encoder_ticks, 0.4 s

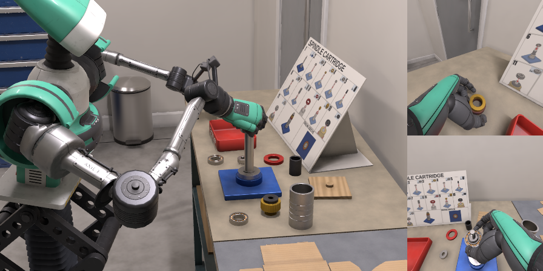R joints 72 27 -59 112 -135 71 -92, 512 86 177, 1 64 -77, 100 -2 0, 25, tips 16 19 124, 14 72 125, 6 45 62, -10 43 56, -22 42 51. L joints 107 117 -119 122 24 -44 126, 418 541 24, 62 -17 -76, -26 -97 0, 38, tips 16 -10 124, 15 -83 125, 6 -44 74, -10 -40 66, -21 -39 59. Torso joints 232. Camera 600 -1528 875, -12 91 -41, 99 12 -2
2872,2359,1378,3323,517,2856,1004,25,16,19,124,14,72,125,6,45,62,-10,43,56,-22,42,51,3260,3377,695,3438,2319,1550,3484,38,16,-10,124,15,-83,125,6,-44,74,-10,-40,66,-21,-39,59,232

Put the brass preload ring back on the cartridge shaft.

2799,2379,1330,3319,440,2776,1015,10,18,58,110,21,34,110,6,45,62,-10,43,56,-22,42,51,3260,3376,695,3438,2319,1550,3484,38,15,-10,124,15,-84,125,6,-44,74,-10,-40,66,-21,-39,59,232
